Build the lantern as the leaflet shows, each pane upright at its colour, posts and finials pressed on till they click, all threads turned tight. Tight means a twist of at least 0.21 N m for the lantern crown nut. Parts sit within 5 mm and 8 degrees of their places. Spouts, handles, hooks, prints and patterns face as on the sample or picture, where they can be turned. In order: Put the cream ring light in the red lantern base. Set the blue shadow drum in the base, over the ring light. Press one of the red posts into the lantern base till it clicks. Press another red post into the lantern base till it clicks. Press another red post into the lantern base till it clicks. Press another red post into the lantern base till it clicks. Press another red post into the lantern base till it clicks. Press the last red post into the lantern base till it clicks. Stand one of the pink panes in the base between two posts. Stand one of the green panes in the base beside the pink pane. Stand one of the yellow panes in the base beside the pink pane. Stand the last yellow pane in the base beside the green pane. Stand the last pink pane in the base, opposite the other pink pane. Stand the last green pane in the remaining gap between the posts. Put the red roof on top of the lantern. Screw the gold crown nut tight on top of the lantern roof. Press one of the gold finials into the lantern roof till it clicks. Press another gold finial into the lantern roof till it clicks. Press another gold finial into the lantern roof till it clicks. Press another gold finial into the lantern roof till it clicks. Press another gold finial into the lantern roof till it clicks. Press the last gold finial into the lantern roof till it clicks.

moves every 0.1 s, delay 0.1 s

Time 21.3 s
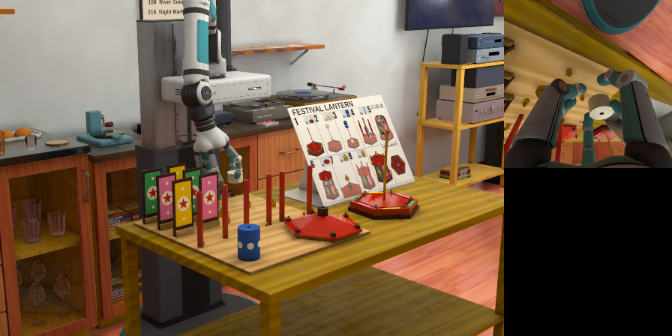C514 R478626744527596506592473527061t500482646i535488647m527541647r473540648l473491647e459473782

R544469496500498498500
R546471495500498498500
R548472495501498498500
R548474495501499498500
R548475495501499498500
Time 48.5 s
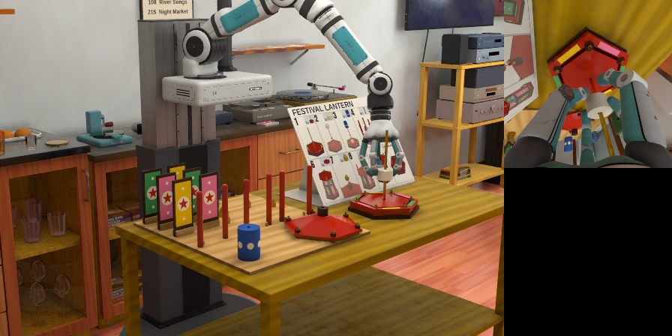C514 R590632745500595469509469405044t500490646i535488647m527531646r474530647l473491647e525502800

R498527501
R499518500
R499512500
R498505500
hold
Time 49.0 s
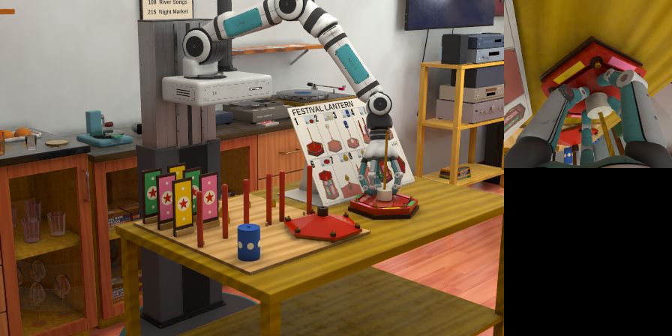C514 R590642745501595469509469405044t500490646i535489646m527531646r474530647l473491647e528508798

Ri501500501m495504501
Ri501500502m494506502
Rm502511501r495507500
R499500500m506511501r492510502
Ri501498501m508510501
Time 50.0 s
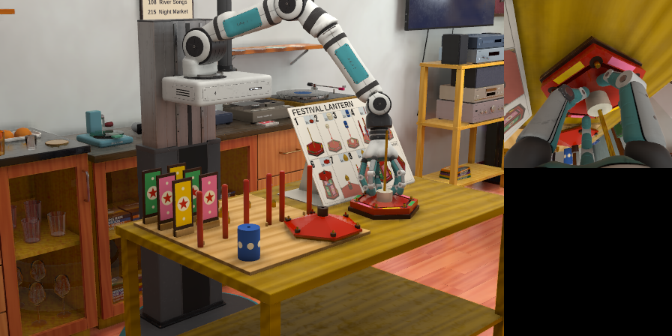C514 R590642745501595469509469405075t500490646i534489646m541550647r461548648l473491647e528508798

Ri505497501
hold
Ri504498502
Ri503499502
Ri501500502
R499499500i500500502
R499493500
R498485500
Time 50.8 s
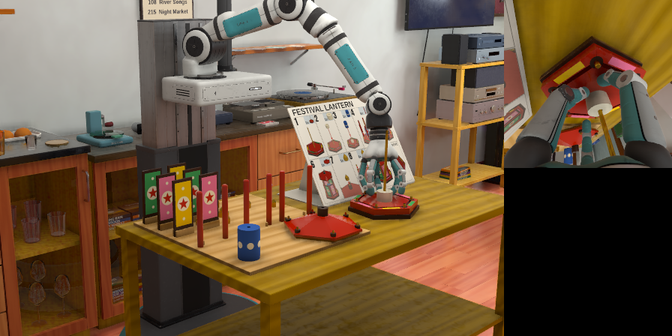C514 R590642745501595469509469405082t500490646i535489647m543553646r458553647l473491647e527508798

R498471500m499501500r500501500
R498460500i500500499m498502500r501502500
R499451500m498502500
R498448500m499502500r501502500
R491449496
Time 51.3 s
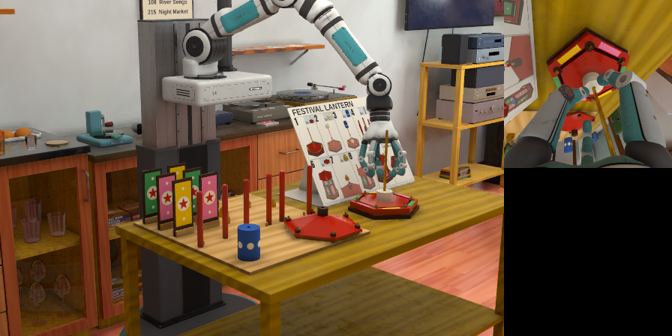C514 R590622745501595469509469406082t500490646i535489647m541555646r459555647l473491647e521493802

R480455492m500501500
R468464486
R459473481501500500500
R454481478501499500500
R452486476
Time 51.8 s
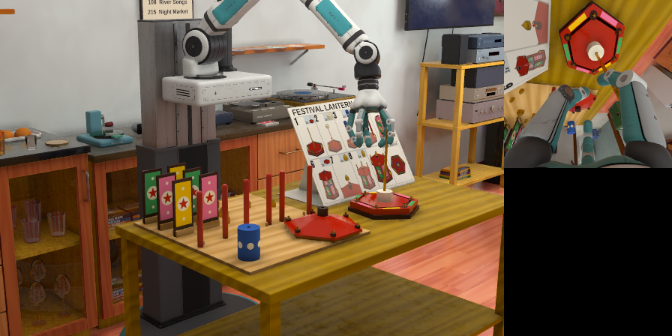C514 R575602738502595469510469405083t500490646i535489647m541556647r459556647l473491647e506478802

R451490476
R451492475501500501500
R452495474501499500500
R452497473
R452498472
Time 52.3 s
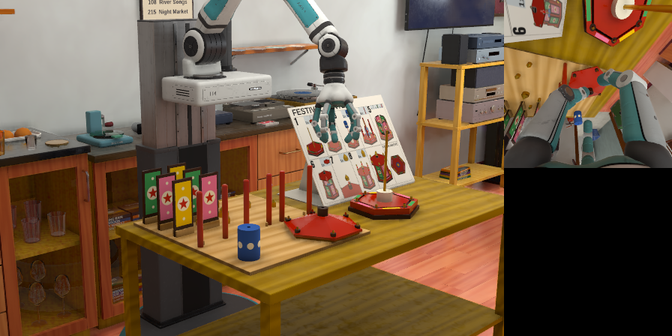C514 R549598724502596471511471405083t500490646i535489647m541556647r459556647l473491647e492472798

R453499471501499501500
R454500470
R455501469
R456502467500500500500
R457504466
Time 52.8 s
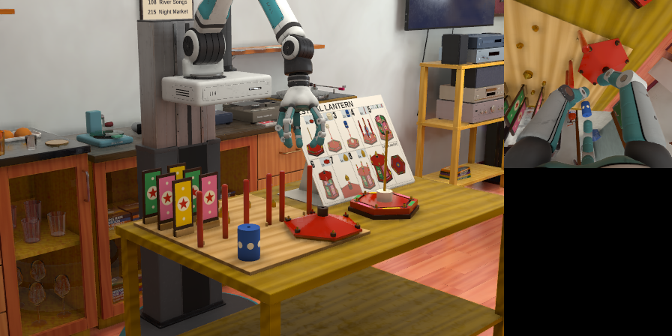C514 R524599707502596472513472405083t500490646i535489647m541556647r459556647l473491647e482472790

R459506465500499500500
R461506463
R463508461501499500500
R466509459
R470511457
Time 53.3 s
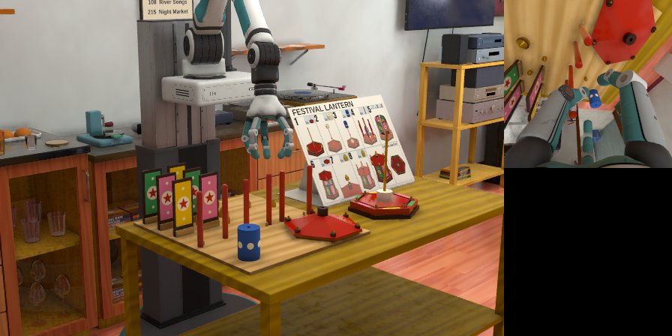C514 R503603686503596474514474405083t500490646i535489647m541556647r459556647l473491647e475480777

R475513455
R481517454500499500500
R486519454
R492521457
R497523462
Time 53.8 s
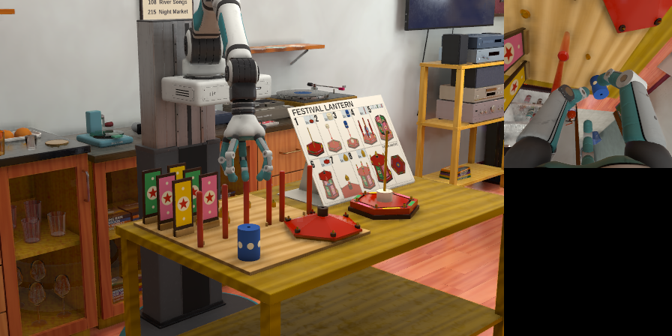C514 R492612660504597475515474404083t500490646i535489647m541556647r459556647l473491647e471501760

R501522471
R503520481
R503515489
R502512495
R501508499
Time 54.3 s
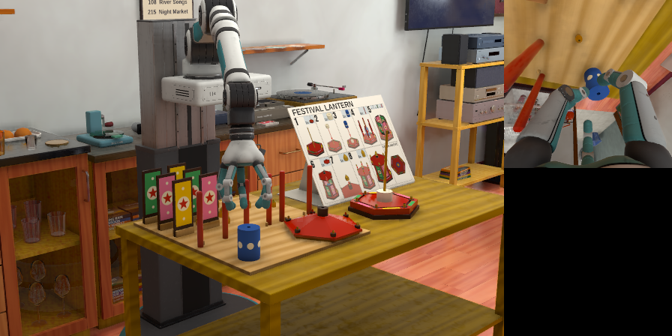C514 R492623648504597474515474405083t500490646i535489647m541556647r459556647l473491647e472518754

R500505501500500499500
hold
hold
R500499501
hold
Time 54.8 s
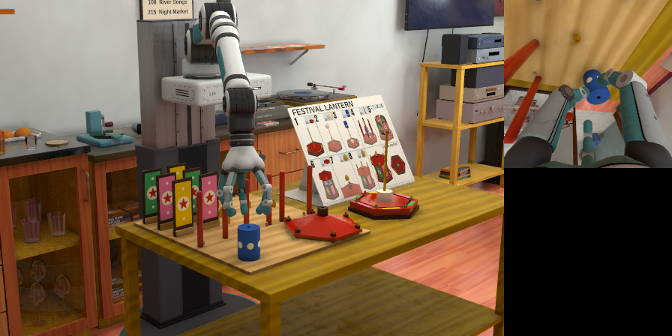C514 R492626647504597474515474405083t500490646i535489647m541556647r459556647l473491647e472519753

hold
R500503502
R501508502
R501515502
R501519502
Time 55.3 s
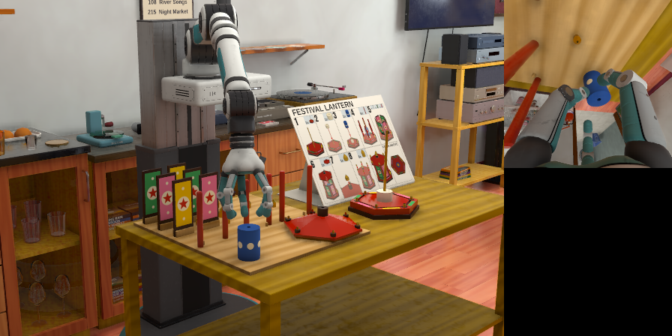C514 R493628647504597475515474405083t500490646i535489647m541556647r459556647l473491647e472522753

R500518501
R500515501
R499511501
R500508501
R500503501
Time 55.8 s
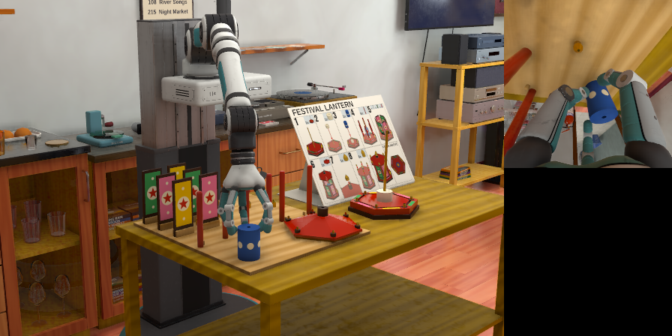C514 R493638648504597475515474405083t500490646i535489647m541556647r459556647l473491647e473528751

hold
hold
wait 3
R501498502
hold
hold
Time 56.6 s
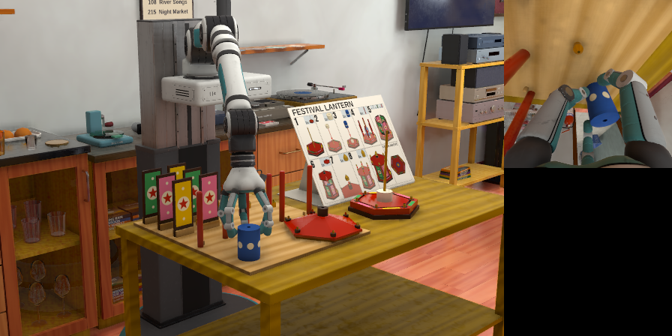C514 R493638648504597474515474405083t500490646i535489647m541556647r459556647l473491647e473528752

hold
Rm492490500r508490500
hold
Rm492490500r508490500
Rm493491500r507491500
Rm495493500r505493500
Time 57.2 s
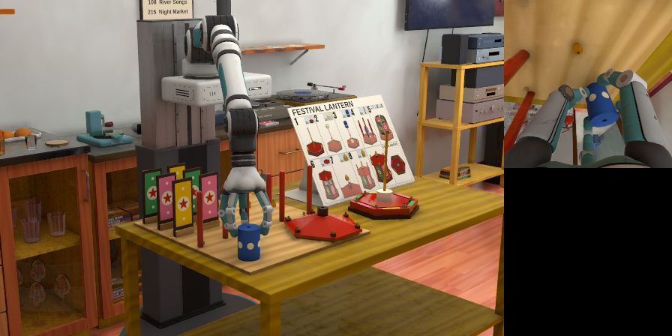C514 R493638648504597474515474405066t500490646i535489647m533546647r467546647l473491647e473528752

hold
Rm495494500r505494499
Rm493493499r506493499
Rm491493499r508493499
Rm490495499r509495499
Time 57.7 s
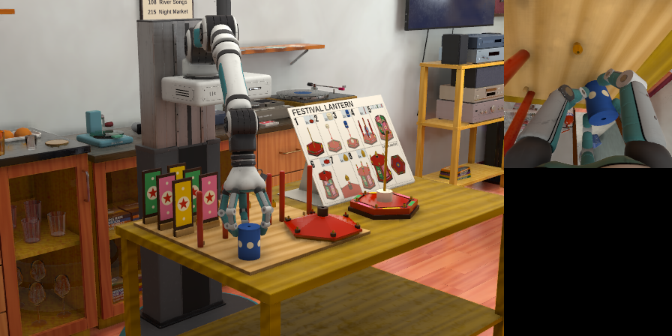C514 R493638648504597474515474405055t500490646i535489647m530538647r470538647l473491647e473528752

R500500502m490497499r510498499
Rm489499498r510501499
R500499501
R500495501
R500489502
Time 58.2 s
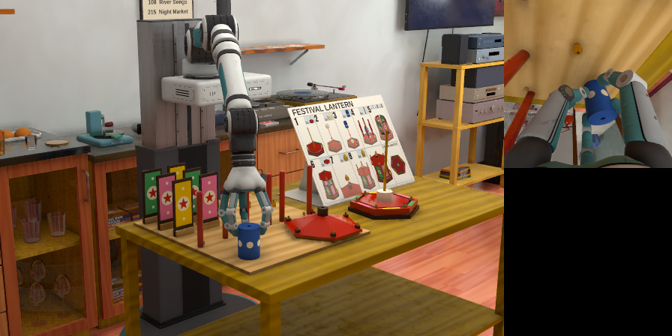C514 R493638648504597474515474405054t500490646i535489647m529538647r470538647l473491647e473527752

R502479503
R505472507500499500500
R513467515500497501500
R520465523500495501500
R526465528501495500500
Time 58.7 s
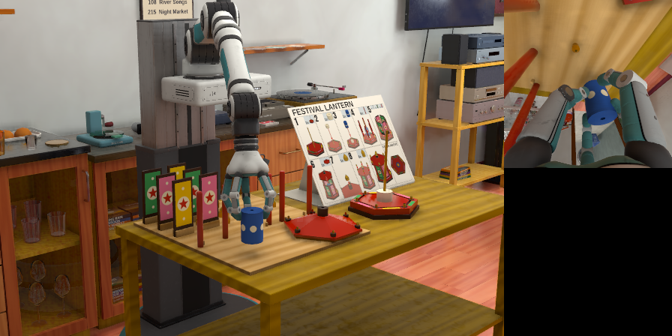C514 R497625652504597474518474405055t500490646i535489647m529538646r470538647l473491647e475512756

R529468531501495500500
R530471533501494500500
R531473534501494500500
R531474534501494500500
R531475535500494500500
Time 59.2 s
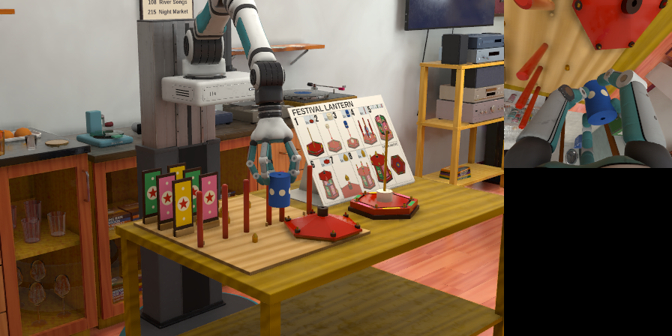C514 R514609670507597476528475407055t500490646i535489647m529538646r470538647l473491647e481493768

R532477535500494500500
R533478535501494500500
R533479535501495500500
R532479536501495499500
R532480536501494499500
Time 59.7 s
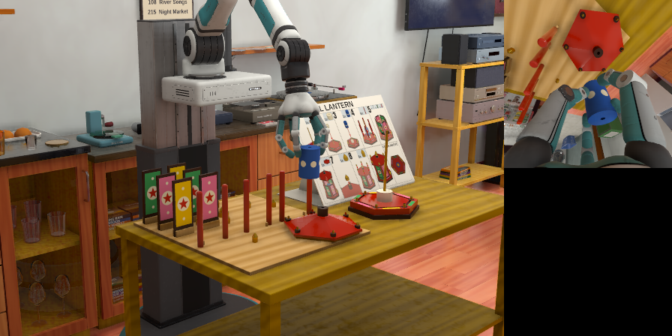C514 R532597689509597477538475411055t500490646i535489647m529538646r470538647l473491647e486480781

R532481536500494500500
R533482536500494500500
R533482536500494500500
R533482535501495500500
R533483536501495499500
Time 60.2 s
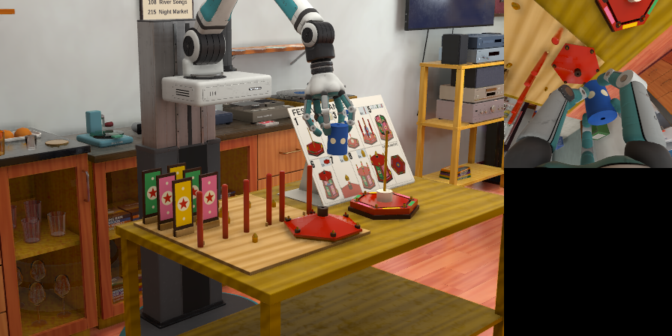C514 R551587709512597478548475416055t500490646i535489647m529538646r470538647l473491647e491473793

R534484536500494499500
R534484537500494500500
R533486537500495500500
R533487536500495499500
R530489534501495499500
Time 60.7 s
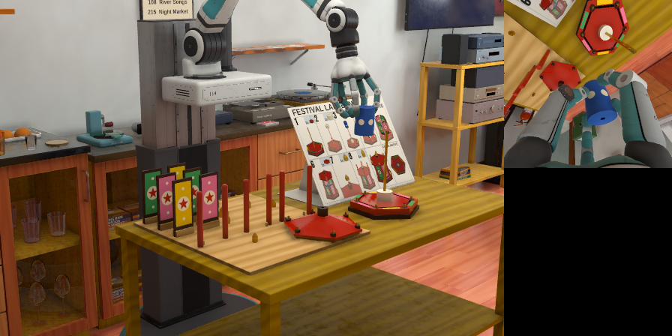C514 R570579729514597479556474421055t500490646i535489647m529538646r470538647l473491647e495470803

R527492530501496500500
R522495524500497500500
R517498519
R511501514
R507502509
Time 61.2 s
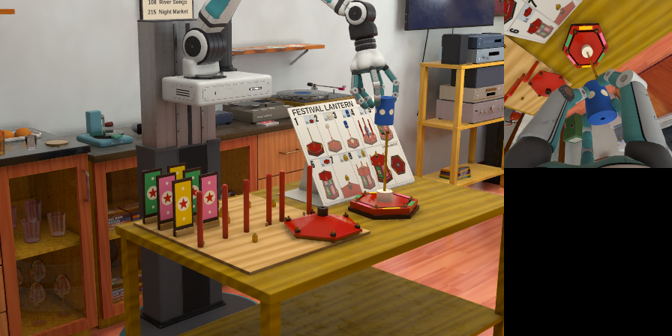C514 R584576743515597480560475424055t500490646i535489647m529538646r470538647l473491647e499470808

R503503505
R500502502
R499501501
hold
hold
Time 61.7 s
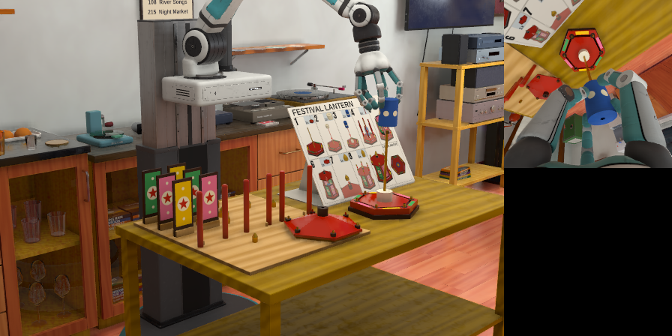C514 R586578745515597480560475424055t500490646i535489647m529538646r470538647l473491647e500471808

hold
hold
hold
R497498499
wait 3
R498503499500500499500
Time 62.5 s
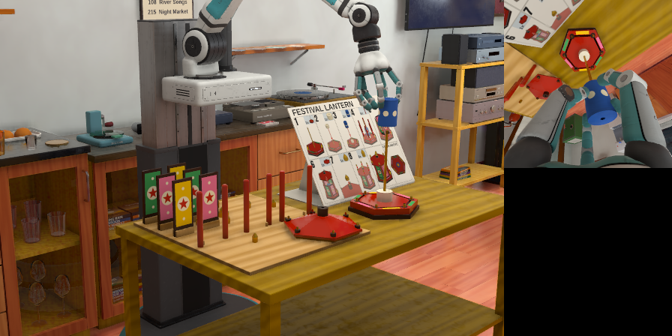C514 R585578745516597480560475424055t500490646i535489647m529538646r470538647l473491647e500471808

R497506499
R497507499499501499500
R498507500
R499507500
R499508500
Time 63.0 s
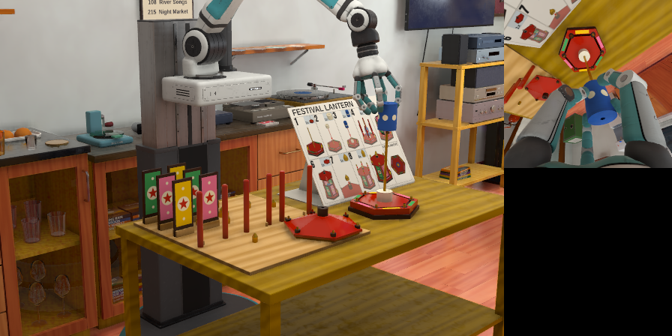C514 R585582745517596479559473424055t500490646i535489647m529538646r470538647l473491647e501472807

R498512500
R498518501
R498528500
R499538500
R499546500
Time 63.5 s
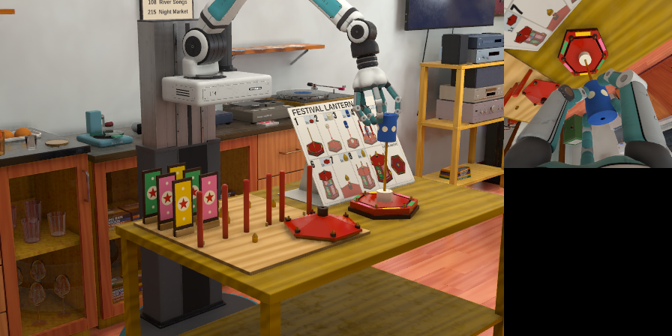C514 R585593745517596479559473424055t500490646i535489647m529538646r470538647l473491647e505477804

R498548500
R498546500
R498541500
R498533500
R498525500
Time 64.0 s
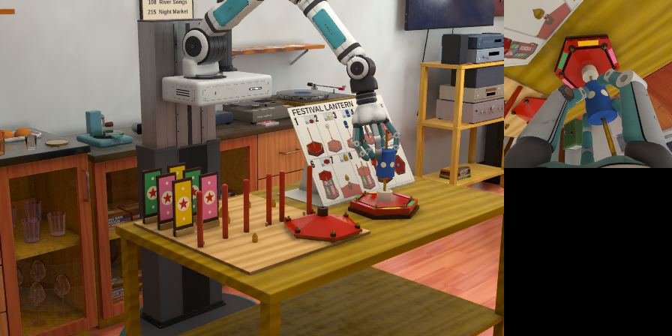C514 R585619745516596479559474424055t500490646i535489647m529538646r470538647l473491647e514488798

R499517501
R499511500
R499505500
hold
hold
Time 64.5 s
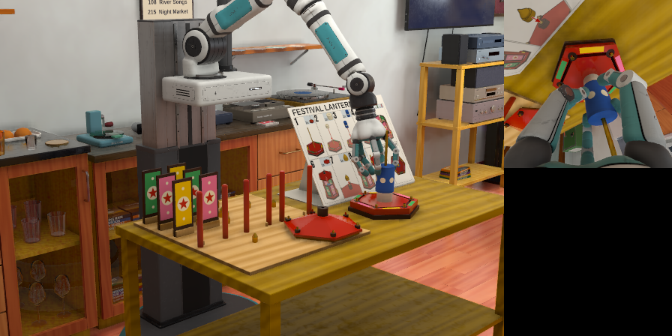C514 R585626745517596479559473424055t500490646i535489647m529538646r470538647l473491647e516491797

Rm507509500r493509500
Rm507510501r493510501
Rm507510501r493510501
Rm507510500r493510500
Rm507511499r494510499
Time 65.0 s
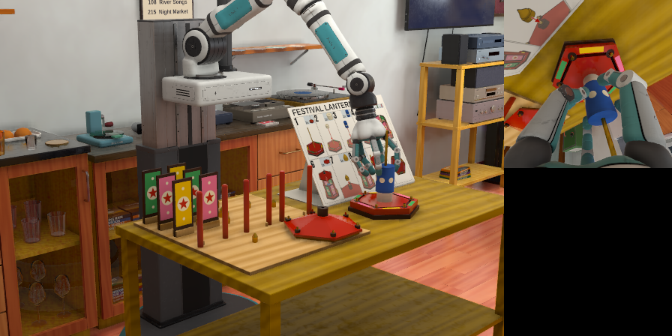C514 R585626745517596479559473424071t500490646i535489647m536547647r463548648l473491647e516491797

Rm504508499r496507499
Rr499504499
Rm500501500
hold
hold
R498492500t500480500i496501500m498497500r502497500l499500500
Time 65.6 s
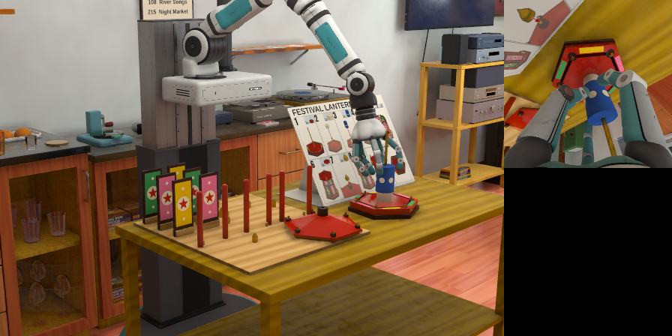C514 R585626745517596479559473424083t500490646i535489647m541556647r459556646l473491647e516491797

R498484500i495502500m496494500r504494500
R498473500i494502500m494492500r506492500
R498464501m493491500r507491500
R498455501i497501500m493490500r507491500
R496451501m493490500r507490500
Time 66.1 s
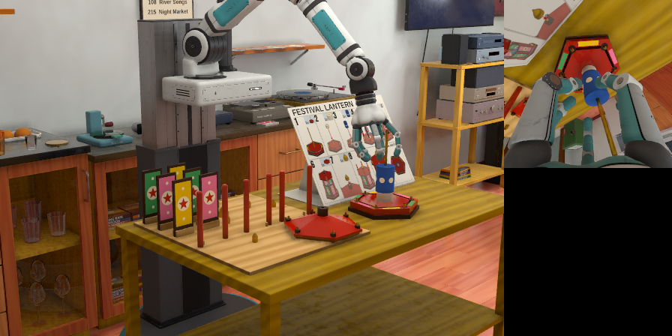C514 R585610745517596479559473424079t500470646i529491647m533546647r467546646l472491647e510482801

R487452502502499501500m493490500r507490500
R476457503503499503500m493491500r507490500
R465466500504499504500m493490500r507490500
R457477496505499504500m493490500r507490500
R455488487506499505500m493490500r507491500
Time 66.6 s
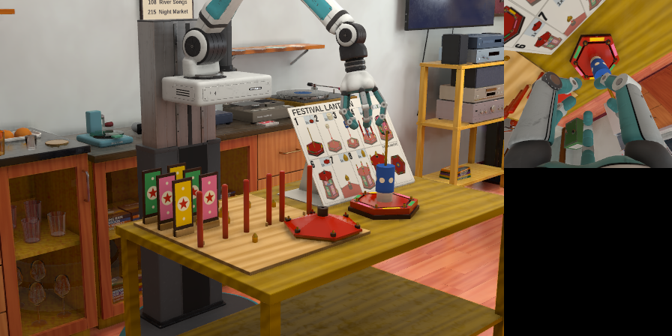C514 R571589745513598485562480424056t500470646i528491647m523531647r477532647l472491647e496470806

R455498478506499506500t500502499i497501498m499498499r501498499l503501498
R458507472506499505500t500509497i488504495m494492496r506492496l512504495
R462513469505499504500t500500501i501500500m498498500r501498500l499500500
R464518468504498505500t500497501r501498501
R466521470504499504500m500500502r500500502
